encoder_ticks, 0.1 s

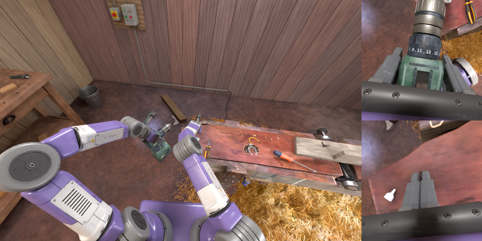R joints -35 91 -57 68 65 21 165, 661 -74 782, 49 -8 -87, -17 -99 0, 5. L joints 45 18 50 125 142 -26 -11, 442 150 1025, 36 -30 -89, -64 -77 0, 65. Torso joints 242. Camera 47 4 1675, 62 3 -79, 5 -100 0
1647,3087,1404,2826,2786,2289,3924,5,2556,2255,2617,3472,3666,1750,1928,65,242

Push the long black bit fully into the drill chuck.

1634,3068,1397,2842,2780,2300,3924,0,2566,2247,2629,3473,3679,1749,1919,55,242
